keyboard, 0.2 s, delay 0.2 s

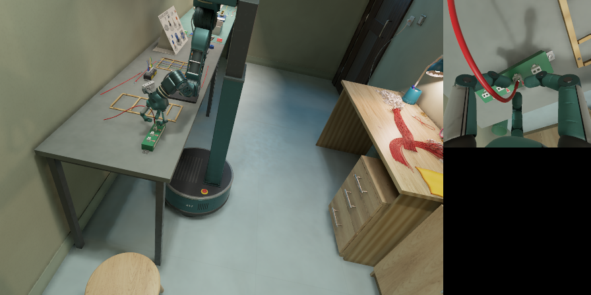R -198 743 1055, -12 99 2, 92 10 38, 27, tips 0 -21 136, 19 11 136, -19 11 137. Base. Camera 1620, 10 62 78, 99 -16 0

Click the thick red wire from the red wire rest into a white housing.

> a1 f1 l1 x8 thumb 0 4 0 index -4 -2 0 middle 5 -3 0
